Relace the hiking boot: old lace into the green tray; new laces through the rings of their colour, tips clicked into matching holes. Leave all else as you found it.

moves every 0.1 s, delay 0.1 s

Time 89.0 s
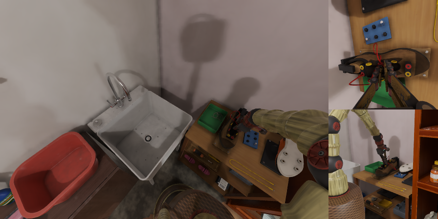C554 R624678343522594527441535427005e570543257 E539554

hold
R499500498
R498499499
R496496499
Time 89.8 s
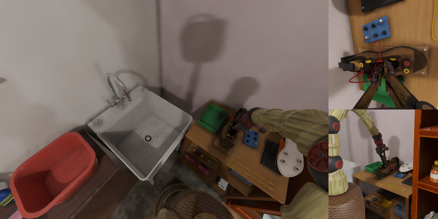C554 R622676343522594526441534427005e568542255 E539554

R497481499489500509500
R499480500486500511500
R499482500485500512500
R500486500488500510500
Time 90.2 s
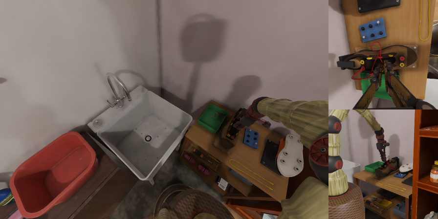C554 R620669343511599513438517424005e570541258 E539554

R500490499492500507500
Re509501513
R499497498499500501500
hold
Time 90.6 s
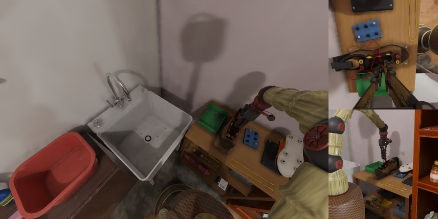C554 R620665343500600501437501423005e574543263 E539554

hold
R495498502
R488499506
R478500512
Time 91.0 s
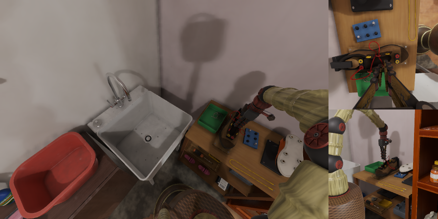C554 R619665343500600500437500423005e574543264 E539554

R470503517
R468510519500501501500
R470519518
R475528517
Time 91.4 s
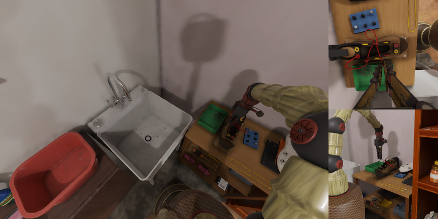C554 R608667350501600500436500423005e570544268 E539554

R478533517
R479534517
R478531519
R476524524501501500500
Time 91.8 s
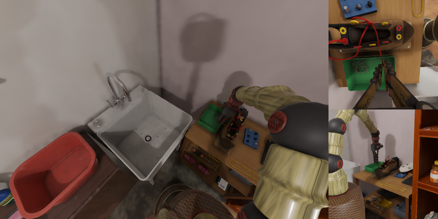C554 R598681358500600499436499423005e569551277 E539554

R474517528
R475514529
R478514525
R484517517
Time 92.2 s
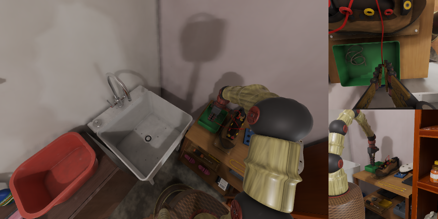C554 R588690369500600499435500424005e566559287 E539554

R491518509
R497517502
R501514498
R503508497
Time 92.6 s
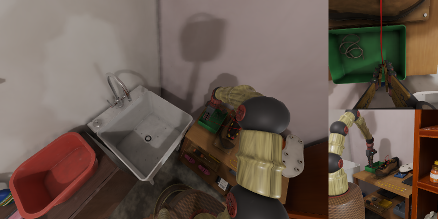C554 R584698374500600500435500424005e565565293 E539554

R502505497
hold
R501500498
hold
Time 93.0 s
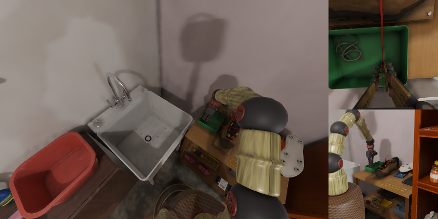C554 R584701374500600500435500424005e565566294 E539554

hold
R500499499500500500516
hold
hold
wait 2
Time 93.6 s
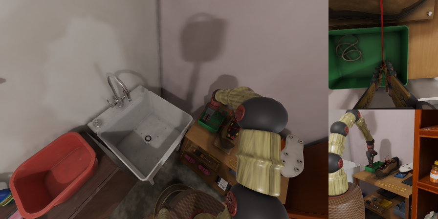C554 R585701374499600500435500424005e565566294 E539554

R500498498
R500497498
hold
R500495499
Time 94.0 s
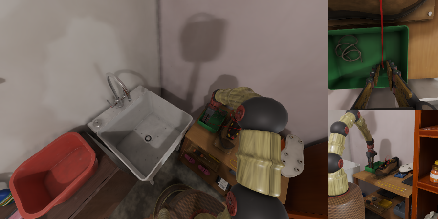C554 R585701374500600500435500424022e565566293 E539554

R500491499
R500484499
R500476499
R501472498500506500500
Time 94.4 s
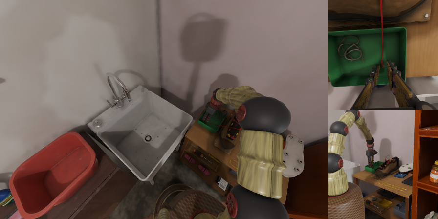C554 R584697374500600500435500424022e565564292 E539554

R501475498500515500500
R501483498500528500500
R502490498500541500500
R502495497500551500500
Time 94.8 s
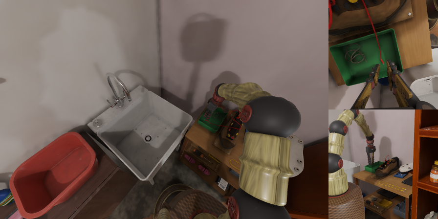C554 R585689374500600500416500445022e564560289 E539554

R503497496500555500500
R502498496500557501500
R502498496500557501500
R503497497500557500500
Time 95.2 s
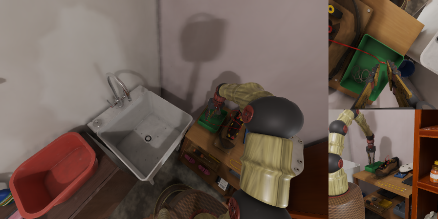C554 R586688373500600500402500521022e565559288 E539554

R503497497500557500500
R502498497500557500500
R502498496500556500500
R503498496500556500500
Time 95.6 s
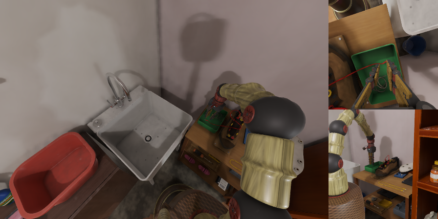C554 R587688372500600500448500585022e565559288 E539554

R503498496501556501500
R504501495501553501500
R507506493500547500500
R509511491500539500500
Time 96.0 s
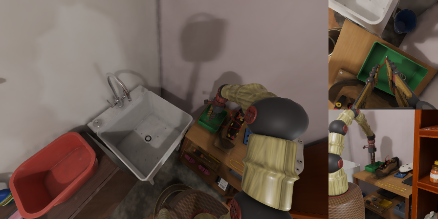C554 R588688371500600501514499599022e566559287 E539554

R510515490500532500500
R510514491500524500500
R508511493500516500500
R504505495501509500500
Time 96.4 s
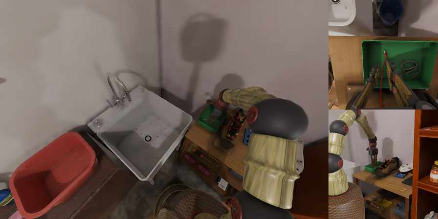C554 R592695367500600500561500580022e568561288 E539554

R501500497501504500500
hold
hold
hold
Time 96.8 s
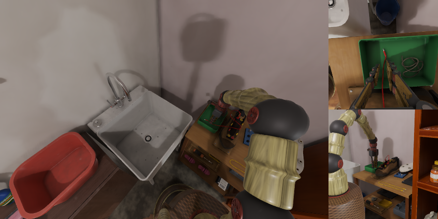C554 R593696367500600501565500576022e569561288 E539554

hold
hold
hold
hold
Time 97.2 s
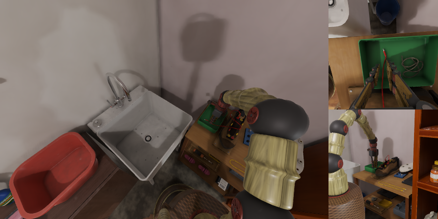C554 R593696367500600501565500576022e569561288 E539554

hold
hold
hold
hold
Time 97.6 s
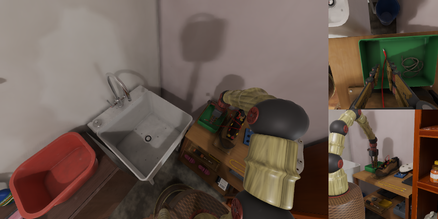C554 R593696367500600501565500576022e569561288 E539554

hold
hold
hold
hold
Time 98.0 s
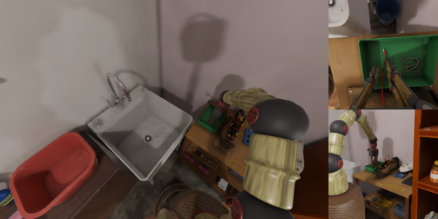C554 R593696367500600501565500576022e569561288 E539554

hold
hold
hold
hold
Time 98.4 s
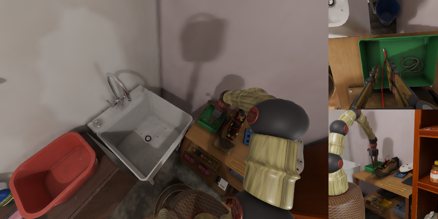C554 R593696367500600501565500576022e569561288 E539554

hold
R499501502500499500500
R498504505500497500500
R497508509500495500500
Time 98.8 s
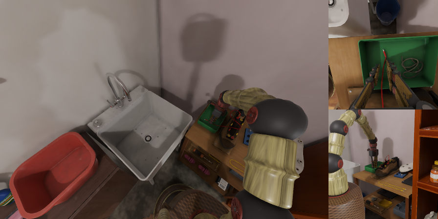C554 R593696367500600501564500576022e568561288 E539554

R497509510500495500500
R498510506500496500500
R499507503
R500505500
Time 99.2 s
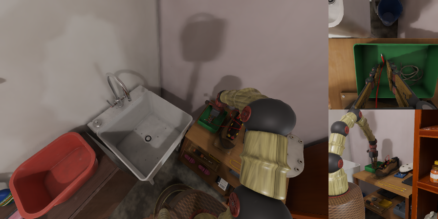C554 R592701371500600500559500581022e569565292 E539554

R500503499
hold
hold
R500502499500500500490
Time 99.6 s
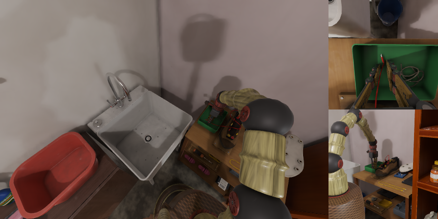C554 R592702372500600500559500581022e569567293 E539554

R500502498500500500490
R500502498501500500490
Re501502507
hold
R500502499500500500480
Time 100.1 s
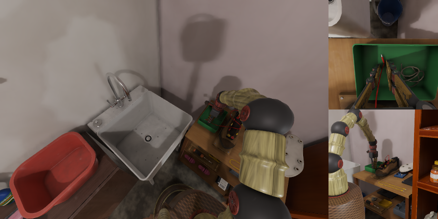C554 R592702372500600500559500581016e569566293 E539554

R500501498
hold
hold
hold
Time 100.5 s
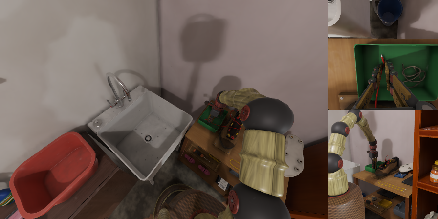C554 R592702372500600500559500581011e569566294 E539554

hold
hold
hold
hold
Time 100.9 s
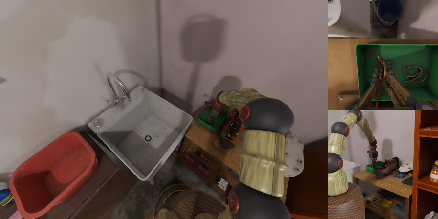C554 R592703372500600500559500581002e569566293 E539554

hold
hold
hold
R500494498
